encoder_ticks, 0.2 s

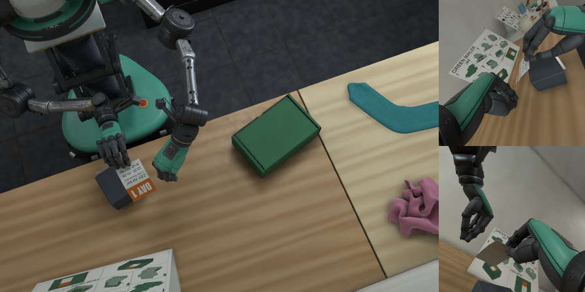R joints 47 4 -59 90 -65 -60 82, 631 76 978, 93 1 -37, 37 -2 93, 0, tips 15 39 124, 21 50 125, 4 51 125, -12 46 121, -28 49 109. L joints 83 31 -50 54 92 -73 -47, 684 177 947, 7 -12 -99, -49 86 -14, 0, tips 14 -42 123, 22 -51 125, 4 -51 125, -12 -51 121, -27 -53 109. Torso joints 201. Base. Camera 1123 247 2180, -34 8 -94, 36 93 -5
2583,2089,1377,3069,1305,1366,2983,0,15,39,124,21,50,125,4,51,125,-12,46,121,-28,49,109,2993,2404,1477,2665,3096,1217,1509,0,14,-42,123,22,-51,125,4,-51,125,-12,-51,121,-27,-53,109,201,0,0,2048

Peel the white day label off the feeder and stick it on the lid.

2586,2082,1375,3059,1303,1366,2984,0,15,45,122,20,46,124,4,49,124,-12,46,121,-28,49,109,2993,2404,1480,2654,3100,1215,1499,0,15,-45,123,21,-49,125,4,-51,125,-12,-52,121,-27,-53,109,200,11,30,2071
